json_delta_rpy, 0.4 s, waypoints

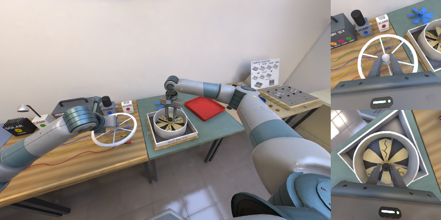R 632 -229 77, 0 0 -100, 64 77 0, 39. L 612 113 156, 60 -14 -78, -23 -97 0, 31. Camera 137 -27 611, 72 -24 -65, -32 -95 0

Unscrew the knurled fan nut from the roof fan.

{"right": {"position": {"x": -0.8, "y": 0.1, "z": -0.6}, "rotation": {"roll": 0.2, "pitch": 0.2, "yaw": -56.8}}, "left": {"position": {"x": 0.0, "y": 0.7, "z": 0.4}, "rotation": {"roll": 0.1, "pitch": 0.1, "yaw": -0.4}, "grip": 0.16}}
